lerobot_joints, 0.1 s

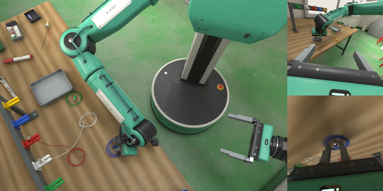R joints 70 39 -92 95 49 -96 -53, 619 -290 21, 17 -47 -87, 93 38 -2, 25. L joints 26 33 -25 110 109 -68 127, 508 71 207, -7 -98 -19, -100 6 6, 110. Torso joints 623. Camera 747 -146 871, -40 -11 -91, -29 96 1
{"right_j1.pos": 69.8, "right_j2.pos": 39.2, "right_j3.pos": -91.5, "right_j4.pos": 94.9, "right_j5.pos": 49.4, "right_j6.pos": -96.0, "right_j7.pos": -53.1, "right_grip.pos": 22, "left_j1.pos": 25.6, "left_j2.pos": 33.2, "left_j3.pos": -25.4, "left_j4.pos": 110.1, "left_j5.pos": 109.0, "left_j6.pos": -67.5, "left_j7.pos": 127.1, "left_grip.pos": 100, "t1.pos": 623.0}

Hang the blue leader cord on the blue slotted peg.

{"right_j1.pos": 69.4, "right_j2.pos": 39.2, "right_j3.pos": -91.7, "right_j4.pos": 94.7, "right_j5.pos": 49.0, "right_j6.pos": -95.5, "right_j7.pos": -53.0, "right_grip.pos": 22, "left_j1.pos": 25.5, "left_j2.pos": 33.2, "left_j3.pos": -25.4, "left_j4.pos": 110.1, "left_j5.pos": 109.0, "left_j6.pos": -67.5, "left_j7.pos": 127.1, "left_grip.pos": 100, "t1.pos": 623.1}
